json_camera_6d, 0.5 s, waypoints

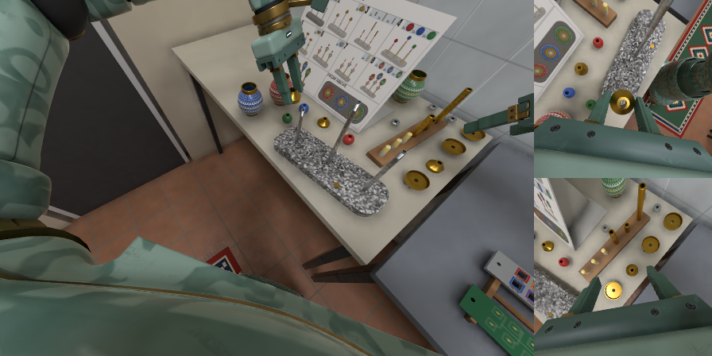R 454 -99 353, 3 3 100, 100 5 -3, 80. L 59 -195 408, 36 66 67, -55 72 -42, 41. Base. Head 19 60. Camera 423, 0 -50 -86
{"right": {"position": [0.454, -0.099, 0.353], "rotation": [0.047, -0.998, 0.031, 0.998, 0.046, -0.034], "gripper": 0.080}, "left": {"position": [0.059, -0.195, 0.408], "rotation": [0.759, 0.214, -0.616, -0.546, 0.724, -0.422], "gripper": 0.041}, "base": [0.000, 0.000, 0.000], "head": [0.323, 1.043]}

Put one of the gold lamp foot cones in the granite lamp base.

{"right": {"position": [0.454, -0.099, 0.352], "rotation": [0.047, -0.998, 0.030, 0.998, 0.046, -0.034], "gripper": 0.080}, "left": {"position": [0.086, -0.172, 0.408], "rotation": [0.756, 0.211, -0.620, -0.547, 0.725, -0.420], "gripper": 0.031}, "base": [0.000, 0.000, 0.000], "head": [0.323, 1.043]}
